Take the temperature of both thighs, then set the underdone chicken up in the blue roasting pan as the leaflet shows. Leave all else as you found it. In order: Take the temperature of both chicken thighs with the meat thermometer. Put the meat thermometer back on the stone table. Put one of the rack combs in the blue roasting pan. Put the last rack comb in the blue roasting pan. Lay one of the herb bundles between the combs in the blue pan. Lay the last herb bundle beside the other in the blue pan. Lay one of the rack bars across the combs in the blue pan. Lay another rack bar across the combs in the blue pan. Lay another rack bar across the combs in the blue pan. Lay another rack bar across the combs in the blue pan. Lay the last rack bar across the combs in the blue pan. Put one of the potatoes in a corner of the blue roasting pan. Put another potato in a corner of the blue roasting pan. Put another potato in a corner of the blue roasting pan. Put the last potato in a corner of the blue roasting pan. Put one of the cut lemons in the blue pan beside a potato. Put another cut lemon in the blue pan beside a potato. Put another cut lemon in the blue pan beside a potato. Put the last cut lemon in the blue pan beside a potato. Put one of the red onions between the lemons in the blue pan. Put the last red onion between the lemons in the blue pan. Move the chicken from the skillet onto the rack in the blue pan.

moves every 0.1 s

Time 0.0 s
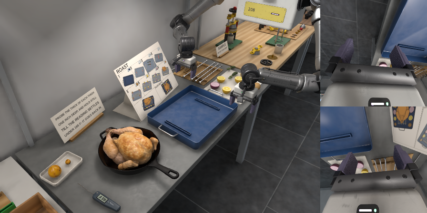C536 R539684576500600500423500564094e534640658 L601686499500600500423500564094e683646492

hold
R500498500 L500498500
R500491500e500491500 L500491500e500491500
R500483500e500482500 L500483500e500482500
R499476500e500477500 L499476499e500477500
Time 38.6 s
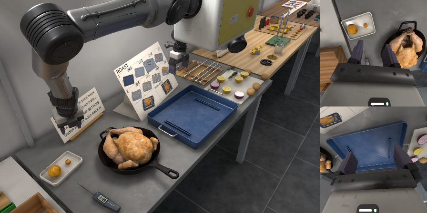C536 R528666556500600500567500575094e603636581 L417664436482595525581500558050e446552384

hold
R505505521500510500460
R510511542500520500460
R513514554500524500460
R512513553500524500460
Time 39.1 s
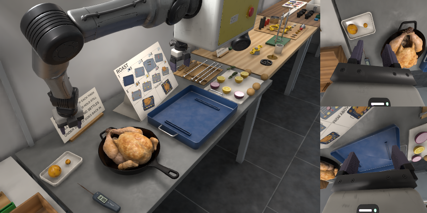C536 R531670570500600500581500558080e611633584 L417664436482595525581500558050e446552384

R511513552500524500460
R512513552500525500465
R512513553501525500500
R512513552501524500500
R511513552501524500500
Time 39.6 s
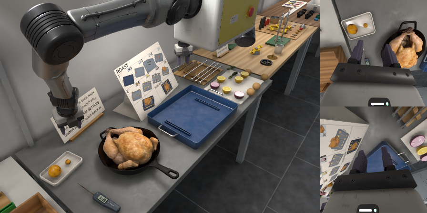C536 R536676594500600500598500521039e618630586 L417664436482595525581500558050e446552384

R511513552500524500500
R511513552500524500500e498497507
R511513552500524500500e495497507
R512513552501525500500e492499507
R512513551501525500500
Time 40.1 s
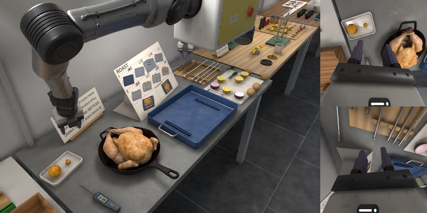C536 R542683622500600499597500478036e616628589 L417664436482595525581500558050e446552384

R511513551501524500500
R511512550500523500500
R509510541500519500500
R506507528501513500500
R503504515501507500500
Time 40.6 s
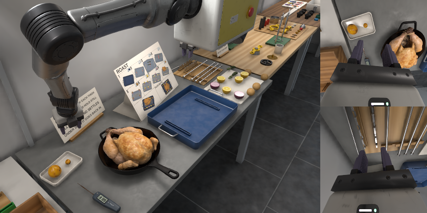C536 R548689646500600499581500442036e608628593 L417664436482595525581500558050e446552384

R501502507501503500500
hold
R500500501
R500500500500500500500
hold
hold
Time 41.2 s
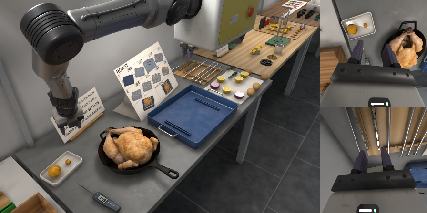C536 R548690648500600500578500438036e607628594 L417664436482595525581500558050e446552384

R509515505500500500488
R518531510
R521538510
R516534508
R508528505
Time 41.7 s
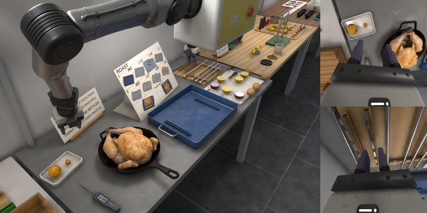C536 R556705653500600500578500438024e604629594 L417664436482595525581500558050e446552384

R503523502
R500517500
R500512500
hold
R500501500
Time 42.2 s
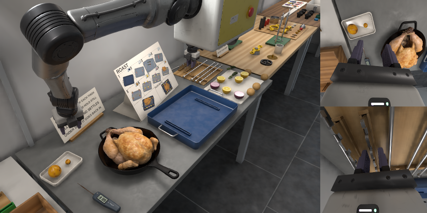C536 R556712653500600500578500438024e599630593 L417664436482595525581501558050e446552384

hold
hold
R500500500500500500476
hold
hold
hold
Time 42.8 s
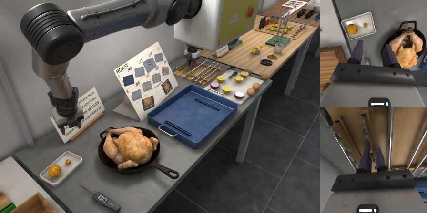C536 R556712653500600500578500438016e600630593 L417664436482595525581500558050e446552384

hold
hold
R500498500
R500487500
R501473500
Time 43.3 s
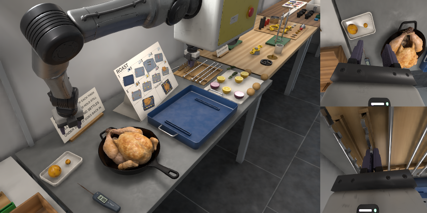C536 R556710652500600500578500438005e601630593 L417664436482595525581501558050e446552384

R503461496500498500500
R504457487500494500500e534491499
R508470470500488499500e539492493
R512487456499482499500
R514499447499479500500
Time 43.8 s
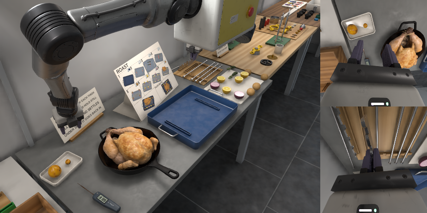C536 R559694642501600500587500451005e619627590 L417664436482595525581500558050e446552384

R514500447499478500500
R513500448500478500500
R514500448500478500500
R514501447499479500500
R514500448499479500500
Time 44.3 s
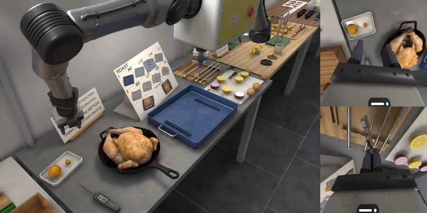C536 R566694614500600500599500488005e636622581 L417664436482595525581500558050e446552384

R513500448500478500500
R514500448500478500500
R514500448499479500500
R513500448499479500500
R513499448500479500500e515490493
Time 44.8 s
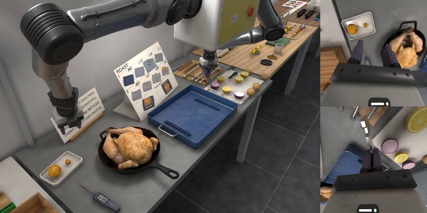C536 R573694590500600500597500523005e648616575 L417664436482595525581500558050e446552384

R513500448500479500500
R514500449499479500500
R514500449499479500500
R514499448500478500500
R513499449500479500500
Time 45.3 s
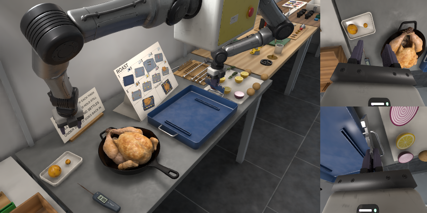C536 R581694560500600500579500562005e654613570 L417664436482595525581500558050e446552384

R510499459500484500500
R507500472499489500500
R504500485499493500500
R502500493
hold
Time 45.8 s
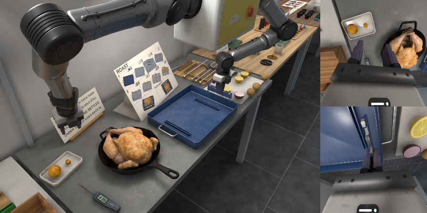C536 R584694546500600500566500575005e656613565 L417664436482595525581500558050e446552384

hold
hold
hold
hold
R486505500
R473510500
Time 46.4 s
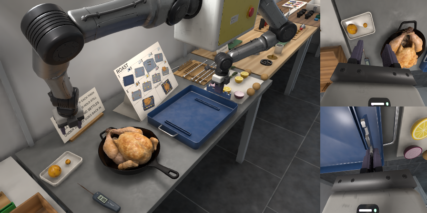C536 R583695547500600500566500575005e655615565 L417664436482595525581500558050e446552384

R465514500
R469515500
R479518501
R489520500
R496517500501499500500
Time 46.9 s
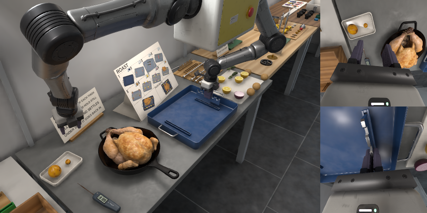C536 R569705546500600500566500575005e644626560 L417664436482595525581501558050e446552384

R499511500
R500506500500500500500
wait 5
R500500500
hold
hold
hold
R500501500
